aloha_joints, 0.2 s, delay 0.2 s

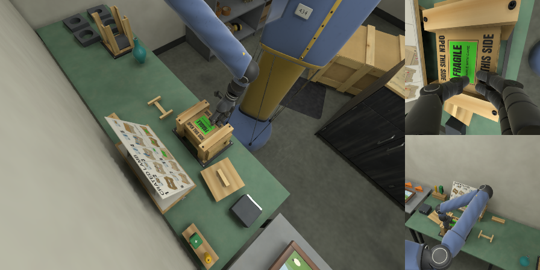R joints 103 32 -128 129 -69 -30 27, 633 -203 199, 35 -15 -93, -86 35 -38, 12, tips 0 -18 176, 15 17 178, -15 17 178. Torso joints 868. Base. Camera 1121 -85 1059, -40 -15 -90, -47 88 6
[1.801, 0.554, -2.236, 2.248, -1.201, -0.520, 0.465, 0.08, 0.000, -0.018, 0.176, 0.015, 0.017, 0.178, -0.015, 0.017, 0.178, 0.868, 0.000, 0.000, 0.000]

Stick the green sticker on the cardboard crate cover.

[1.805, 0.511, -2.260, 2.275, -1.234, -0.575, 0.550, 0.08, 0.000, -0.018, 0.176, 0.015, 0.017, 0.178, -0.015, 0.017, 0.177, 0.867, 0.000, 0.000, 0.000]
